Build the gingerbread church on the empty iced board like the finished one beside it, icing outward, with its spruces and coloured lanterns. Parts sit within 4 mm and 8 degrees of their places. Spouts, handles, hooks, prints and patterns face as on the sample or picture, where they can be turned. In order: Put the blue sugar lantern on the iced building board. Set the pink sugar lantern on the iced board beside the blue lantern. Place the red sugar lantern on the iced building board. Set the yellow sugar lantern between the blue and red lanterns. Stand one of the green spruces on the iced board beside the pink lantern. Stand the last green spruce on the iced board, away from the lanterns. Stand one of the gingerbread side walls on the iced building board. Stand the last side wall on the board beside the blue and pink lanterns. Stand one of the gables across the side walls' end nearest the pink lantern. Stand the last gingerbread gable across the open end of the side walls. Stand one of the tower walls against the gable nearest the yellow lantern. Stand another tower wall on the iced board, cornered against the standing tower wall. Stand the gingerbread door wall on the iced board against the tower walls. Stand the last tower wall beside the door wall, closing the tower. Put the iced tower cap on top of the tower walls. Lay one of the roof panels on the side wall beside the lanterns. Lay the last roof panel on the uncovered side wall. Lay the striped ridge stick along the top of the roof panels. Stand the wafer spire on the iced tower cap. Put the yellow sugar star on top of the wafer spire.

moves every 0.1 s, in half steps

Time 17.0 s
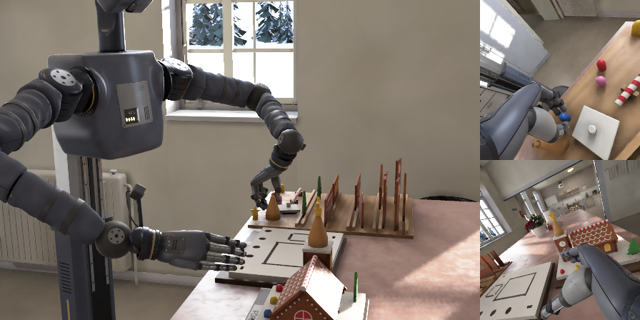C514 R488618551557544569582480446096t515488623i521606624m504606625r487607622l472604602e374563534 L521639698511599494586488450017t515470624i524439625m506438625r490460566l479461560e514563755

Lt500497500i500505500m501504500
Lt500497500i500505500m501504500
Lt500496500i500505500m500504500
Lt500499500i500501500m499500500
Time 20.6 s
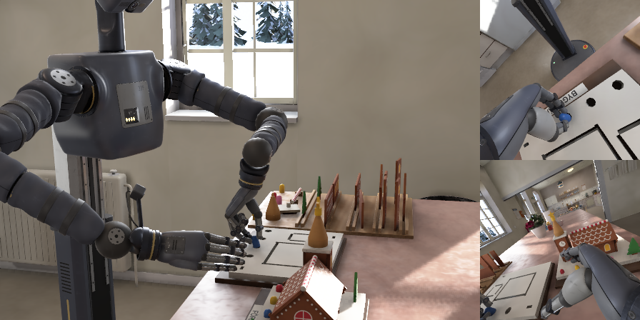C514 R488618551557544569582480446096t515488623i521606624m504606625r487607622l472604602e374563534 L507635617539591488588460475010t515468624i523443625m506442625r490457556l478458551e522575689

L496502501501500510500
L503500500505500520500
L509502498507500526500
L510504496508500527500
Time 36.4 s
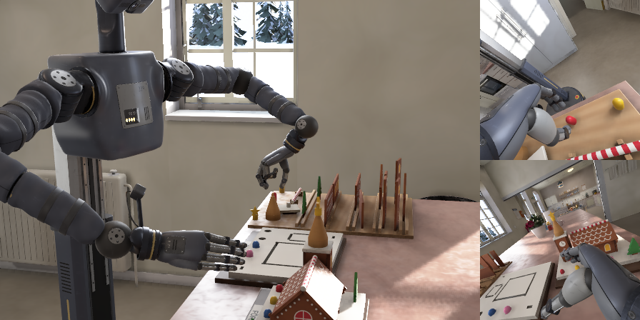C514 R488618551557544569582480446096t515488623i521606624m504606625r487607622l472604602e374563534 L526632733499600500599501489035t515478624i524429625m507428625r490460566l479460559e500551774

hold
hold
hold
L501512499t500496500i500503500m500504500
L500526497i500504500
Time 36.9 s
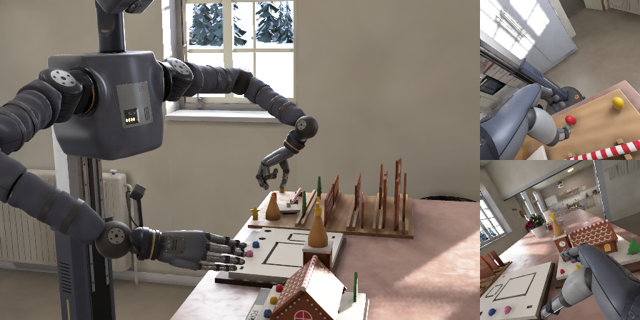C514 R488618551557544569582480446096t515488623i521606624m504606625r487607622l472604602e374563534 L526633733500600500599500489034t515478624i524429625m507429625r490460566l479460559e500551773

L499532499t500496500m500504500
L500528500t500496500i500504500m500504500
L500516500i500504500m500504500
Lt500497500i500504500m500504500
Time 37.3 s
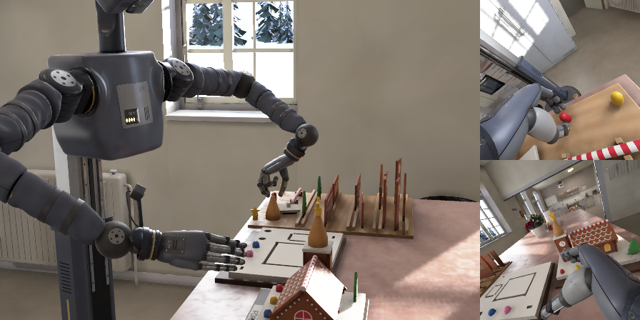C514 R488618551557544569582480446096t515488623i521606624m504606625r487607622l472604602e374563534 L526639733499600500599501489023t515473624i524434625m507434625r490460566l479460559e501554772

L499500501t500497500i500504500m500504500
Lt500496500i500504500m500504500
Li500504500m500504500
Lt500496500i500504500m500505500
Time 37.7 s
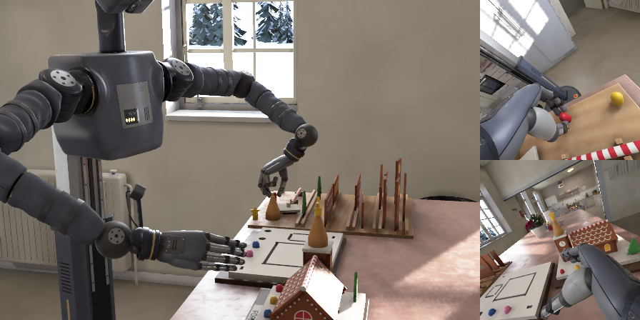C514 R488618551557544569582480446096t515488623i521606624m504606625r487607622l472604602e374563534 L526639733500600500599500489016t515470624i524439625m507438625r490460566l479460559e501554772

Lt500496500i500504500m500505500
Lt500501500i500505500m500505500
Lt500497499i499501499m500501499
L500492500t501491497i499503498m499503498r500500498l500500499
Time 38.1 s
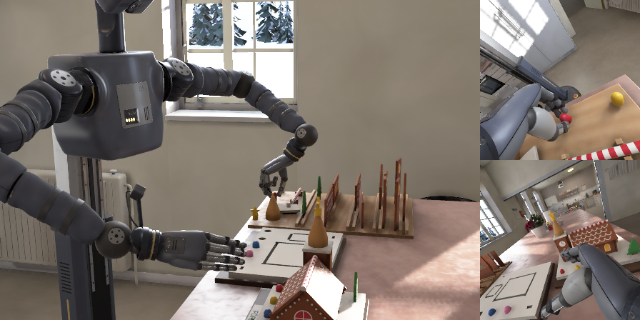C514 R488618551557544569582480446096t515488623i521606624m504606625r487607622l472604602e374563534 L526639733500600500599500489012t515470625i524442626m507442626r490460566l479460559e501554772

L501474499t502484495i499503498m499504497r500500497l500500497
L499464496500500497500t502485495i499505498m499505497
L494466487t501487496i499506498m500506497r500500497
L482470465497498497500r500500497l501499498
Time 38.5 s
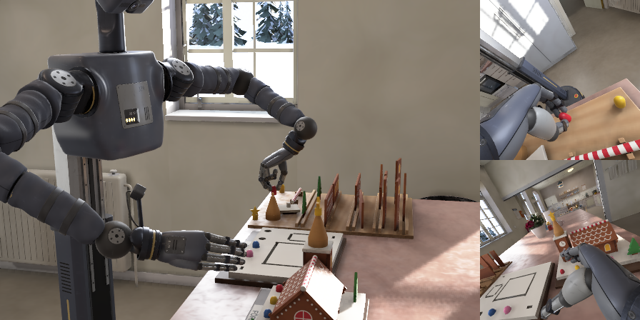C514 R488618551557544569582480446096t515488623i521606624m504606625r487607622l472604602e374563534 L526633731501600500599499489010t515466623i524441625m506442625r490460563l479460556e500551774

L472470439495496497500l501499498
L463468417495494494500r500500497l501499498
L459470400495494494500l500500498
L459472392495494494500r500499497l500500498e528514475
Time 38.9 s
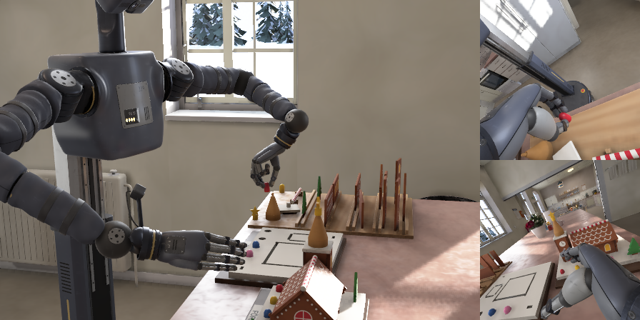C514 R488618551557544569582480446096t515488623i521606624m504606625r487607622l472604602e374563534 L519627717505600497600495492010t515467624i524441625m506442625r490460560l479459554e501552772

L462474389495494494500e537522461
L468478386496494496500r500499498l500499498
L475488385497494494500
L486494383499494490500r500499498
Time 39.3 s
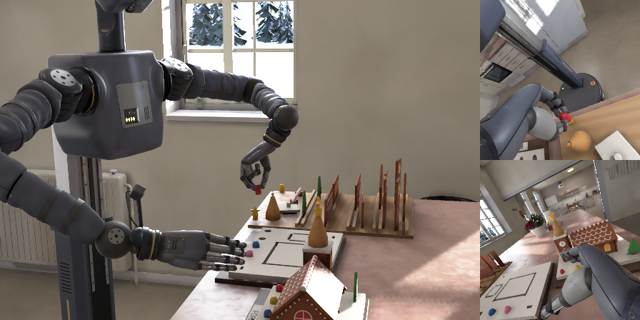C514 R488618551557544569582480446096t515488623i521606624m504606625r487607622l472604602e374563534 L511622689510599495599490497010t515467624i524441625m506442625r490459558l478459552e511559761

L497502379501494489500
L504510378503492489500
L508518380504490486500t500488497r499499499e543536386
L512526390505490485500e533526393
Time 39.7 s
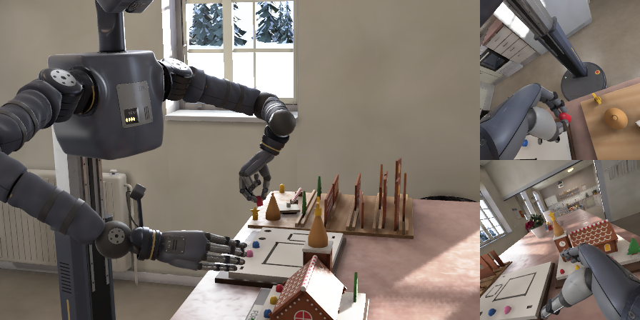C514 R488618551557544569582480446096t515488623i521606624m504606625r487607622l472604602e374563534 L512624663519598498598481503010t515467624i524441625m506442625r490458556l478458551e522569738

L514530404504492486500
L512532430503494489500
L511532461502496493500
L508524485
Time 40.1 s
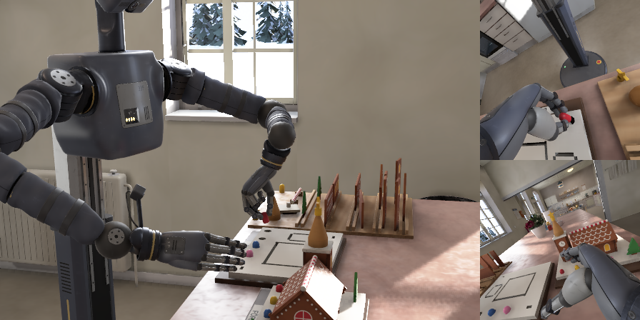C514 R488618551557544569582480446096t515488623i521606624m504606625r487607622l472604602e374563534 L515630647527596503596473506010t515467624i524441625m506442625r489458556l478458551e524574721

L503512497499500499500
hold
hold
hold
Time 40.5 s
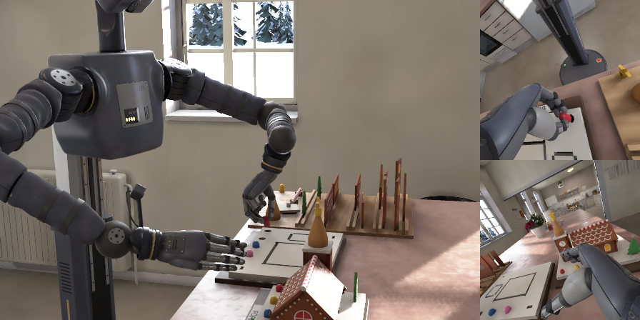C514 R488618551557544569582480446096t515488623i521606624m504606625r487607622l472604602e374563534 L516632646528596502596472507010t515467624i524441625m506442625r489458556l478458551e524574721

L504506502
L507514502
L506514500
L501510499
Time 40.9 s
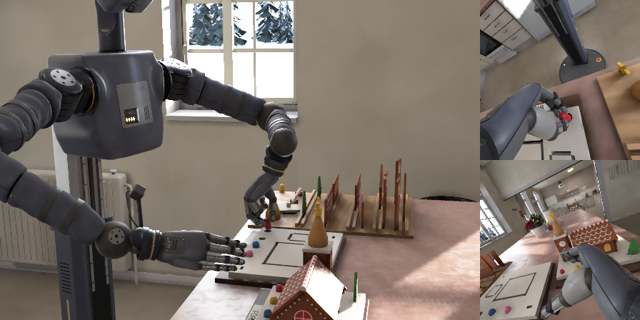C514 R488618551557544569582480446096t515488623i521606624m504606625r487607622l472604602e374563534 L517634647528596502596472507010t515467624i524441625m506442625r489458556l478458551e524575721

L497506500
L497504500
L497504500500500503500
L497502500500500508500
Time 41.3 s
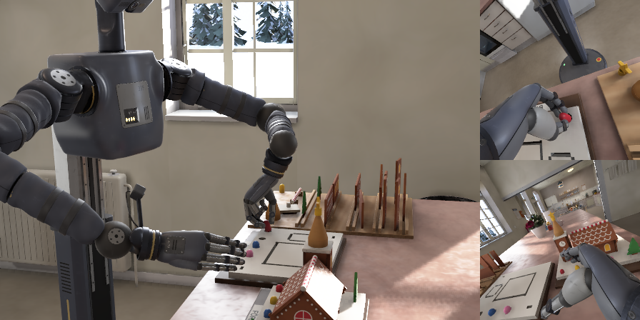C514 R488618551557544569582480446096t515488623i521606624m504606625r487607622l472604602e374563534 L516635646527596502596473507010t515467624i524441625m506442625r489458556l478458551e524576721

L503502500498500518500
L508502500497500527500
L513504502498500531500
L511506501498500528500
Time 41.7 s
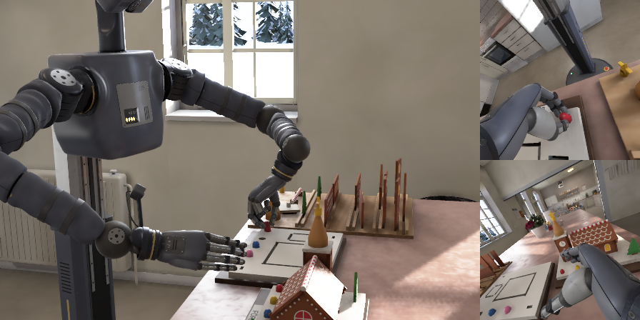C514 R488618551557544569582480446096t515488623i521606624m504606625r487607622l472604602e374563534 L517636647509600501599491507010t515467624i524441625m506442625r489458556l478458551e523577720

L508508500499500523500
L506508500498500515500
L503508500
L501510501501500501500
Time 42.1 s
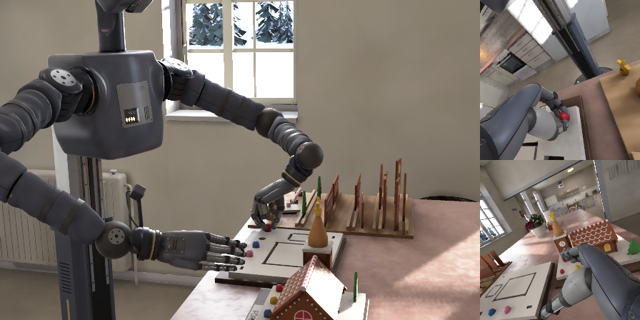C514 R488618551557544569582480446096t515488623i521606624m504606625r487607622l472604602e374563534 L518638646497600499600503507010t515467624i524441625m506442625r489458556l478458551e522579718

hold
hold
hold
Lt501493498i499504499m500503499
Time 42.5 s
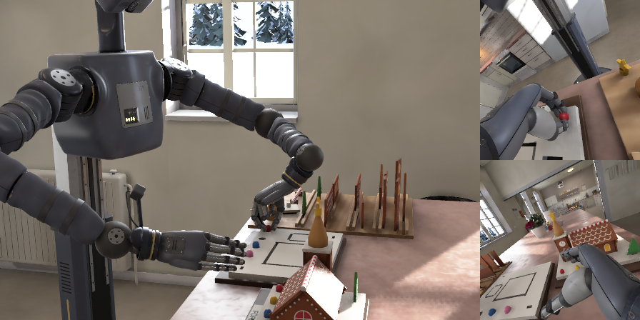C514 R488618551557544569582480446096t515488623i521606624m504606625r487607622l472604602e374563534 L518638647497600500600503507010t515467624i524441625m506442625r489458556l478458551e522579718

L500500500t500499500i500501500m500501500
Lt500501500i500499500m500499500
Lt500503500i500497500m500498500
Lt500504500i500496500m500496500
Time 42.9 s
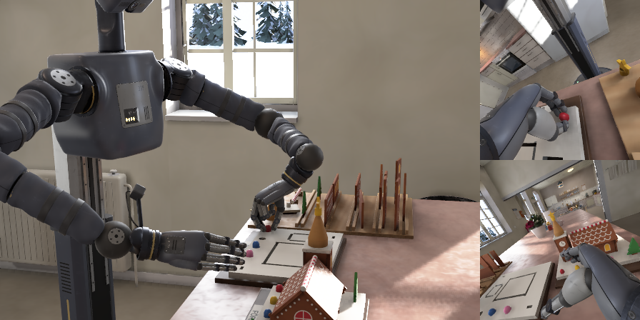C514 R488618551557544569582480446096t515488623i521606624m504606625r487607622l472604602e374563534 L518638647497600500600503507013t514468624i524440625m506440625r489458556l478458551e522579718

Lt500505500i500494500m500494500r500501502l500501501
Lt500506500m500494500r500501504
Lt501506500l501502505
Lr500501506l501501503
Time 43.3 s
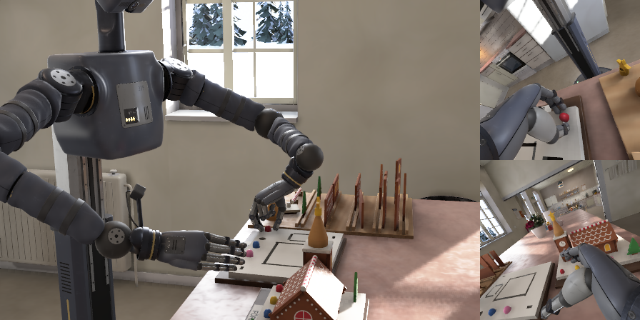C514 R488618551557544569582480446096t515488623i521606624m504606625r487607622l472604602e374563534 L518638647497600500600503507025t515474624i524434625m506434625r490459559l478460553e522579718

Lt501504500i500498500m500499500l501502504
L501488501t500507500i500494500m500495500r500501505l501502503
L501470501t500508500r500500502l501501503
L500460506t500502500r500500502
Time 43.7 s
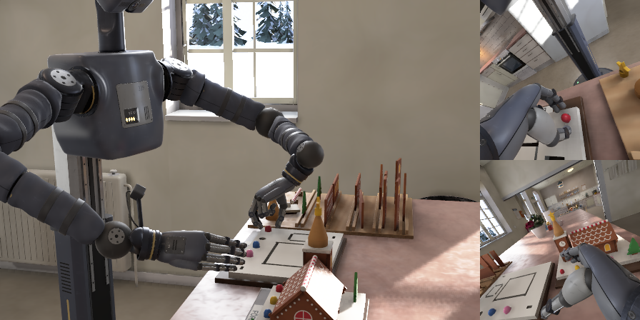C514 R488618551557544569582480446096t515488623i521606624m504606625r487607622l472604602e374563534 L518636647497600500600503507033t515479624i524431625m506431625r490460564l479462557e523578718

L499458514t500498500
L504458537500498500500r500500501l500499501
L508458566500496500500e499470568
L509462591500496500500e493464587
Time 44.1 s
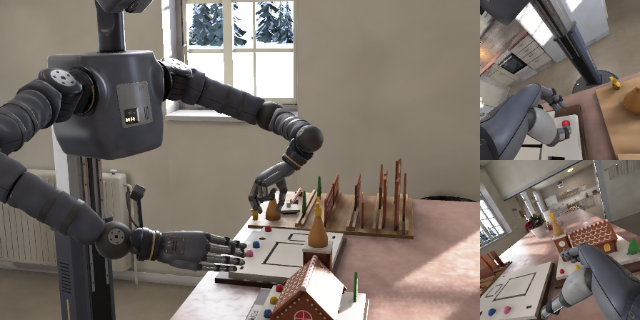C514 R488618551557544569582480446096t515488623i521606624m504606625r487607622l472604602e374563534 L519626655497600500600503508035t515478624i524428625m506428625r490460566l479461559e523574727

L513466607500496500500l500500501e482464600
L515470616500496503500e472464600
L516474617500496503500e465460596
L518482616500494500500
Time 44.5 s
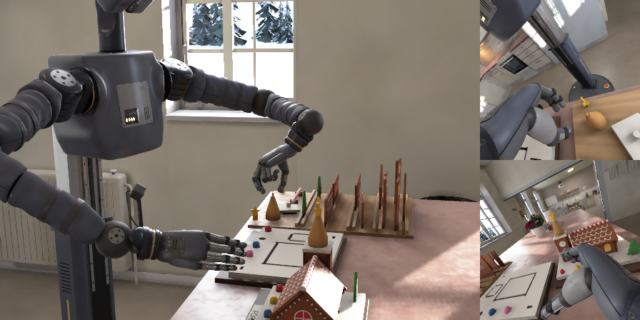C514 R488618551557544569582480446096t515488623i521606624m504606625r487607622l472604602e374563534 L522619679497600499599503512035t515478624i524428625m506428625r490460566l479461560e517565749

L522488614501494499500
L525496615503492500500
L529506613501492501500
L528516615500492500500
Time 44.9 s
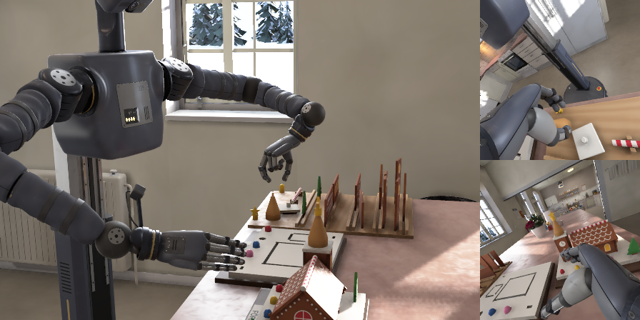C514 R488618551557544569582480446096t515488623i521606624m504606625r487607622l472604602e374563534 L527618704497600499598503517035t515478624i524428625m506428625r490460566l479461560e508556765

L525522615501492499500
L519524614503492497500
L515524616500492497500
L512524615500494497500
